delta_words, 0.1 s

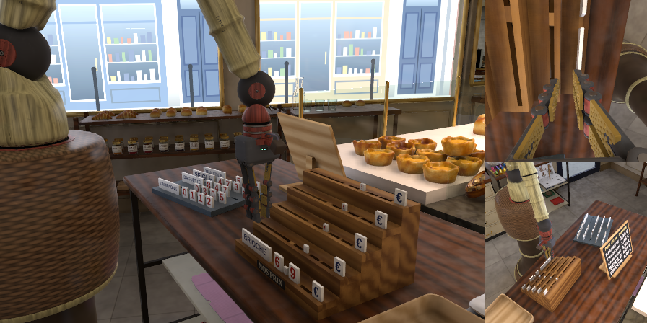R 30 357 914, 1 100 0, -84 1 -54, 21. Base. Camera 473, -1 25 97, 100 2 0

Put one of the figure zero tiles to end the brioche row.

R left 20 down 5 away 54 ccw 2 B500500500
